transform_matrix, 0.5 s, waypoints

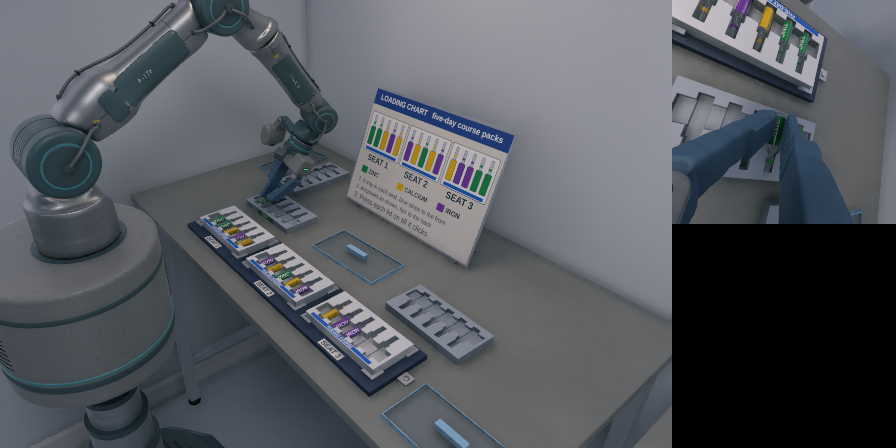R 517 23 56, -45 33 -83, 13 94 30, 10. Base. Camera -257 -972 718, 61 60 -52, 69 -72 -1
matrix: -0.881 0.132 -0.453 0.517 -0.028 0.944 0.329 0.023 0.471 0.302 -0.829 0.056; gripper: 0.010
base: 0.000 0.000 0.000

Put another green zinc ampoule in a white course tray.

matrix: -0.879 0.140 -0.455 0.437 -0.013 0.948 0.317 -0.165 0.476 0.285 -0.832 0.072; gripper: 0.007
